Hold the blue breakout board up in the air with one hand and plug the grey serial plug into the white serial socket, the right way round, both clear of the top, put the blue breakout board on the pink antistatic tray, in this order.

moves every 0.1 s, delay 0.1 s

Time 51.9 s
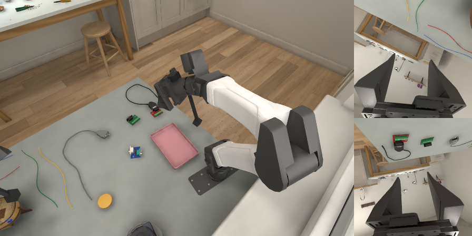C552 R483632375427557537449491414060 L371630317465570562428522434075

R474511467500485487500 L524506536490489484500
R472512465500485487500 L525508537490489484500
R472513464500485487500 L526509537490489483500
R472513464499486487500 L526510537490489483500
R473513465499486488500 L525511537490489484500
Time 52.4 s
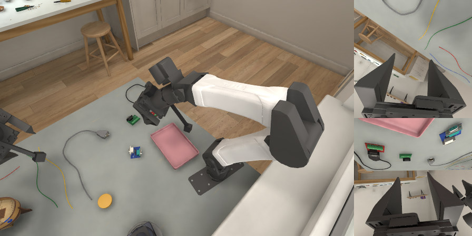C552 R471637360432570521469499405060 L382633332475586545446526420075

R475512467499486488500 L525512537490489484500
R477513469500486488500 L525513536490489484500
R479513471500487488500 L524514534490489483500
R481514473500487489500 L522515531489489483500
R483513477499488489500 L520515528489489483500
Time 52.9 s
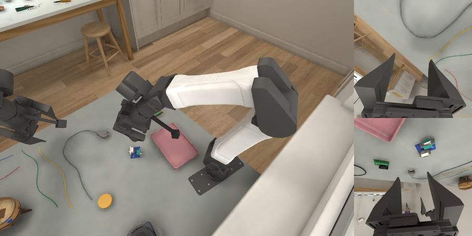C552 R461643347443582508489502401060 L392637348492595529467524409075

R486512481499488489500 L518515524490489483500
R488512485499487489500 L515514520490489483500
R491512488500487489500 L514513515490490483500
R493512490500486488500 L510512511490490483500
R496510493499489490500 L505510507492491487500
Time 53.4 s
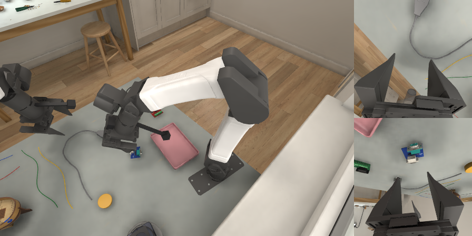C552 R456649339458591497510501401060 L399643357515598512489514402075

R498506496 L501506504
R499502498500497498500
hold
R499500499
R503503499499500499500
R509508499497502499500
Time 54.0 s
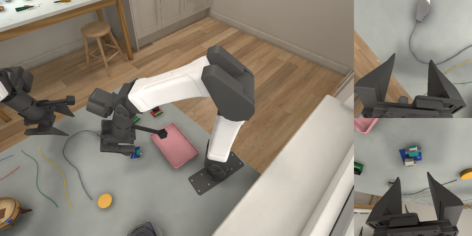C552 R455650339462593494515500401060 L400644358520597509494511401075

R512514498496503499500
R513518499496504499500
R509517500
R505516501499502500500
R502514500
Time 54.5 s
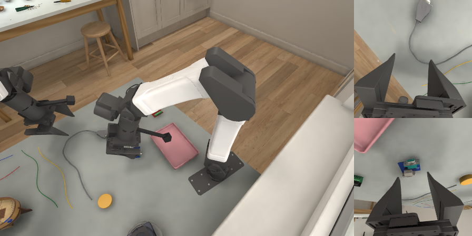C552 R459656338464593492512496401060 L400645358520597509494511401075

R501514500499501500500
R501513500
R501512499
R501509499
hold
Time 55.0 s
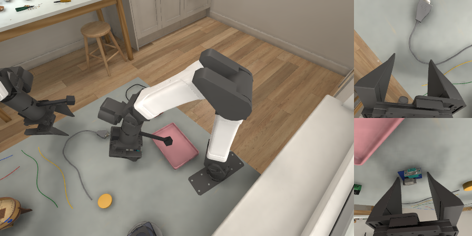C552 R459661338463593492511496401060 L400644358520597509494511401075

hold
R499507502499501500460
R497508504499501500460
R497508505500501500460
R499508504500501499490
R501508503500501499490
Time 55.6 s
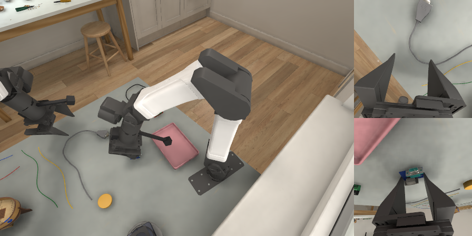C552 R458661339462592491511495401044 L400644358520597509494511401075

R501508502500500499490
hold
hold
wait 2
R502495500499500499500 L506496501500502499473
R502483497496501500500 L513492502500504499500
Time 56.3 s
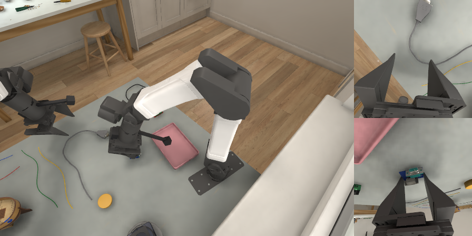C552 R458660339462592491510494401044 L401644358521597509493511401062

R501472493491502503500 L520492500500506499500
R497464489486503508500 L528496499499507499500
R495459486483504511500 L532500498499506500500
R494458483481504512500 L532503498500506500500
R495458480481504511500 L530506498500505500500
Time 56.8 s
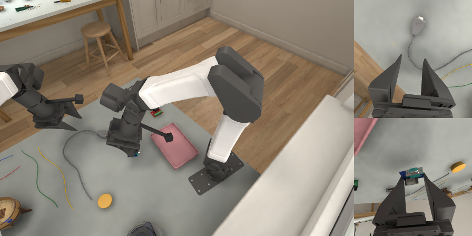C552 R459649335455586477508478403044 L410642358522597507485511402048

R495457479480504511500 L527507498500505500500
R496456477480504510500 L524506499500504500500
R496455476480504511500 L522507499500504500500
R497456475481504511500 L519508499500504500500
R498455474481504511500 L516510498500504500500
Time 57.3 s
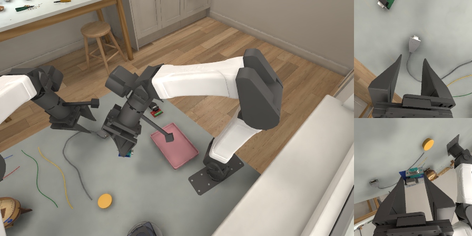C552 R457632325442569457508451413044 L420646357523597505478510403048

R497456474481504511500 L511511499500503500500
R498458475480504510500 L507512499500503500500
R498461476480504510500 L504510500
R498463476480504510500
R498465477481504510500
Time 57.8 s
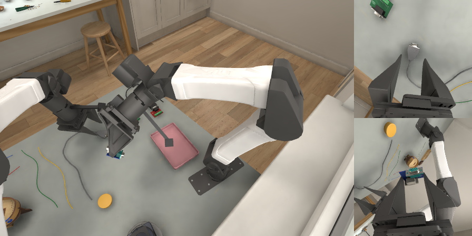C552 R456612313429541443512428432044 L424649357523597506475511404048

R498467478481503510500
R498470480480503510500
R499474482480503510500
R500478484481503510500
R501481486481503511500
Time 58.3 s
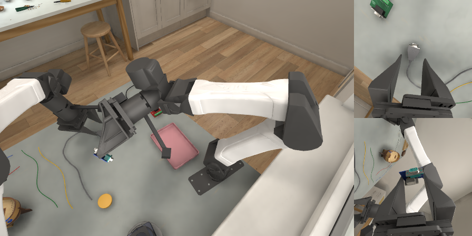C552 R454601306421516440520414452044 L424649357523597506475512404048

R501485490481503511500
R502489493482503510500
R503493495488501507500
hold
R501499499498500501500
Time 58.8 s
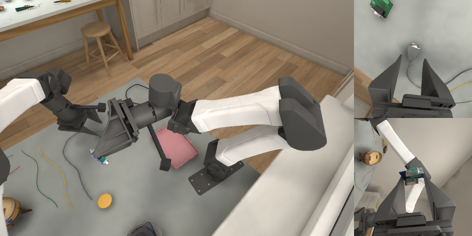C552 R455595303419490442530409473044 L424649357523597506475512404048

R500501499
hold
L502505499499501500500
L505510498498504499500
L509515497498507498500
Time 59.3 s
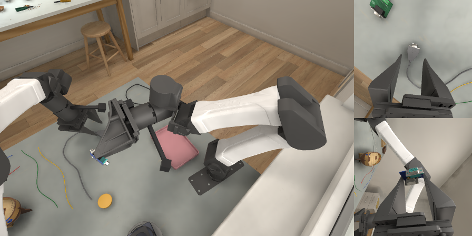C552 R455595302419490443530408474044 L424649357523597505474511404048

L509519498499507497500
L507519499500506498500
L504518500
L503516500499502499500
L502515499
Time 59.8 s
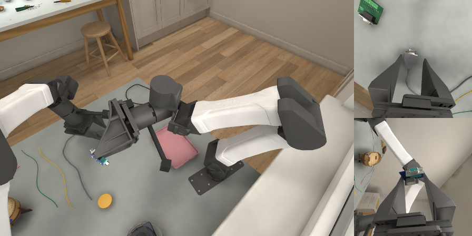C552 R455595302419490443530408474044 L426656356525597502467511406048

L503515499
L503513499
L501511500
L501508499
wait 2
L502508501498500499460
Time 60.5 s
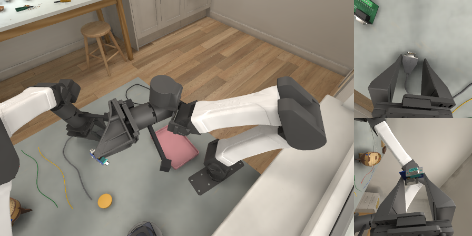C552 R455595302419490443530408474044 L427659356526597502467511406048

L502507502497499499460
L502507502497499499465
hold
hold
hold
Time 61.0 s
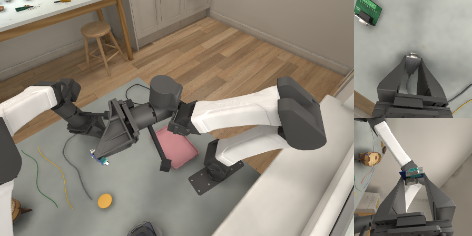C552 R455595302419490443530408474044 L427659357527596501468510406030

L500497498500500500500
L500485497503501499500
L502473494509502497500
L503463493516503495500
L503458491521504493500
R499499501499500500500 L502456490523504492500
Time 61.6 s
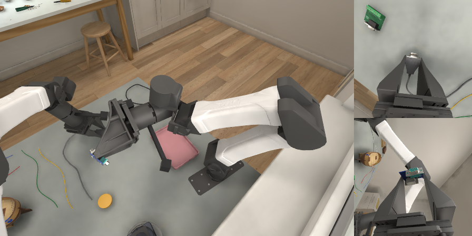C552 R455595302419490443530408474044 L428651355531594511467521408030

R494499509495500497500 L501457487522504492500
R489499519491499493500 L501458485521504492500
R484497528490499491500 L501458483521504492500
R482494532491500492500 L502457481521504492500
R483493530492500494500 L502456480522504492500
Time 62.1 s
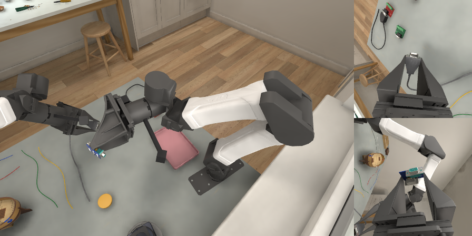C552 R451595309418491443522404483044 L428634350543582538466554423030

R485495526493499495500 L502455480522504492500
R487496521493499494500 L502455480522504492500
R489497517493499494500 L502456480521504492500
R493497511495500496500 L503458479522505492500
R496498507497500498500 L503459480522505492500
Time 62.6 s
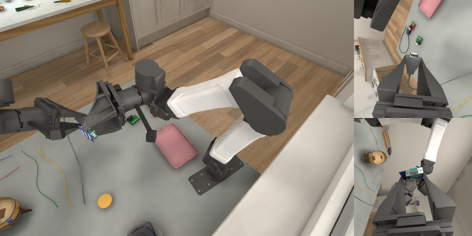C552 R445594319418493444512401495044 L429613341555558560471581449030

L503461481522505492500
L503464482522504492500
L502468483522504492500
R500498501 L503471485522504492500
L503474487522504492500
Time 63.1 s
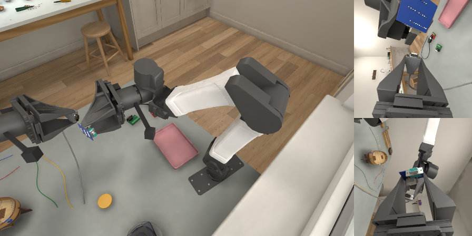C552 R445594319418493443511401496044 L430600334564532570479595476030

L503478489522504492500
L502483491522504493500
L501487492520504493500
L500491493515503495500
L500495495
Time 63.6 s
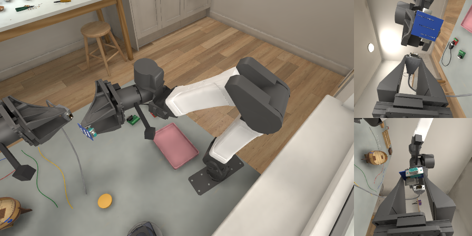C552 R445594319418493443511401496044 L431592331569502572490599507030

hold
hold
L502505498500501502500
L505509497500502503500
L506511497499502504500
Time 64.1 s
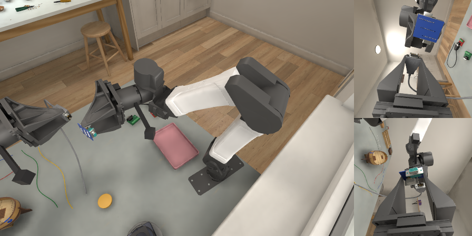C552 R445594319418493444511401496044 L432592330570498571490599512030

L508510496500503504500
L508509497500503504500
L506507498500502504500
L505507498
L504505499500501502500
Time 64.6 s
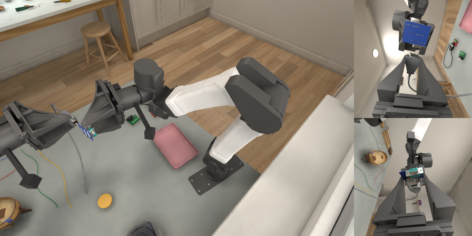C552 R445594319418493444511401496044 L434596329572503569485598512030

L503503499
hold
L501502500500500501500
hold
L501501500
hold
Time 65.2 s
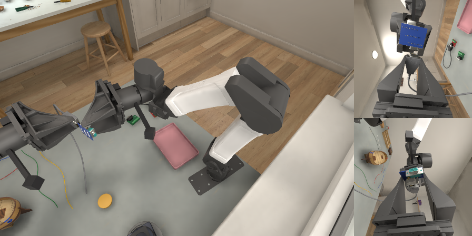C552 R445594319418493444511401496044 L435597329573504568483598512030

hold
L503497499502501500500
L505494498
L505494498503501500500
hold
L502495499
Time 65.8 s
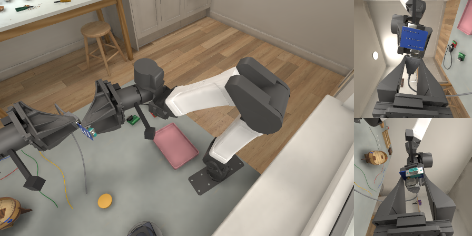C552 R445594319418493444511401496044 L436596328574503567483598513030

hold
hold
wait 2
L502499499
L503499498500500499500
L503500498
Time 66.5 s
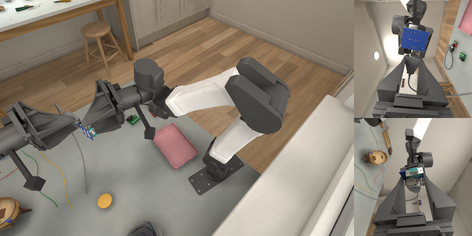C552 R445594319418493444511401496044 L436596328574503568483598514030

hold
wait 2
R495498506499503500500 L507500494500504500500
R491497513499507501500 L512501488499508500500
R487498521499511500500 L518501481499512499500
R482498529498515500500 L524500473498516499500
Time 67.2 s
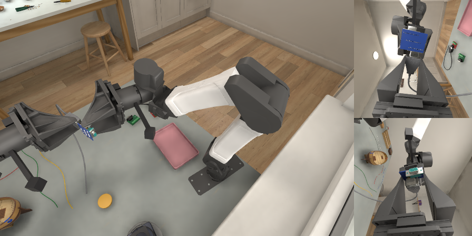C552 R444594320418493444511401496044 L437596328574503567484598513030

R478499536497519500500 L530499465499521499500
R475500543497523499500 L534498458499525498500
R472500549497526499500 L537498452499528498500
R470501554496529499500 L540498446498531498500
R468500558496531500500 L542497442498534498500
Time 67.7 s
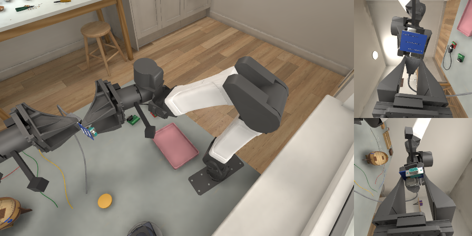C552 R444594321417494444510401497044 L438597327574503567484598513030

R466500562496533500500 L544497439498536497500
R466500562 L542497439
R465500561496534499500
L541495439499536498500
L541495439499537498500
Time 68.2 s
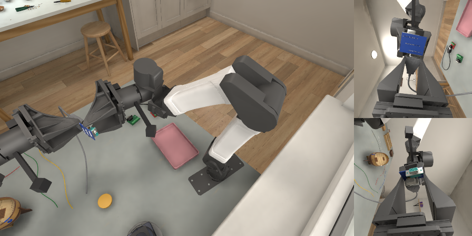C552 R444595321418494443510401497044 L439597327574503567484598512030

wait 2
R468498554496531500500 L537496445499534498500
R471497546497528500500 L532496453500530498500
R474496539498524501500 L528495460500526498500
R477495531498520501500 L523495467500522499500
R481495524499516501500 L518495473501518499500
R485494517499513502500 L512495480501514499500
R489494510500509502500 L507495487502509499500
R494494502500504502500 L500495494502505499500
R502496492501498502500 L490493504503498500500
R509498485502493501500 L482493513504492501500
